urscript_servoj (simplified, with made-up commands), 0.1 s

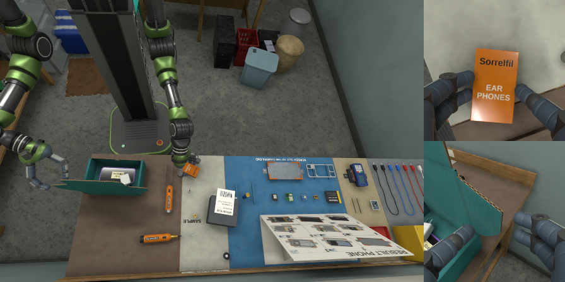R joints 16 -1 89 64 -86 16, 581 -177 163, 78 38 -50, 47 -88 7, 45, tips 0 -32 146, 12 30 146, -12 30 146. L joints 9 1 79 22 -40 121, 549 302 22, 16 27 -95, 85 -53 0, 46, tips 0 32 145, 12 -31 147, -12 -31 147. Torso joints 785. Base. Camera 819 251 958, -38 17 -91, 15 98 12
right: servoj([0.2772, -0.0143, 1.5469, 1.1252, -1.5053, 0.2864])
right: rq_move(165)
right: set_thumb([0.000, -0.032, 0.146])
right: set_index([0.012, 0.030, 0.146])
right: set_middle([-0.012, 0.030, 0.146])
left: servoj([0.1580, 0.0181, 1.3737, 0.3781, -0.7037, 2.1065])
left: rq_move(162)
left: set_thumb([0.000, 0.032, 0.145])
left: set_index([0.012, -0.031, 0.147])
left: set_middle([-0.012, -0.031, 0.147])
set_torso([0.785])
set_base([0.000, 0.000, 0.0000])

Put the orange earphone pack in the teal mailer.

right: set_index([0.012, 0.031, 0.147])
right: set_middle([-0.012, 0.030, 0.147])
left: rq_move(194)
left: set_thumb([0.000, 0.024, 0.144])
left: set_index([0.012, -0.025, 0.146])
left: set_middle([-0.012, -0.024, 0.146])
set_base([0.000, 0.000, 0.0001])
